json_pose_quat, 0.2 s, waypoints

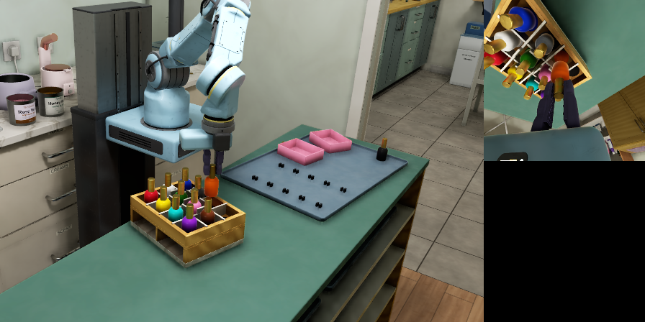R 531 -400 1040, 0 0 -100, 66 75 0, 14. Base. Camera 1105 -1252 1524, -47 78 -41, 84 54 7
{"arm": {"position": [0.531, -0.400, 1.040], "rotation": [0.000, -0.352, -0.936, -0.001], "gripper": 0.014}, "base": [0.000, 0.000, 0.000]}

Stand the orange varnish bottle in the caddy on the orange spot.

{"arm": {"position": [0.531, -0.400, 1.029], "gripper": 0.000}}
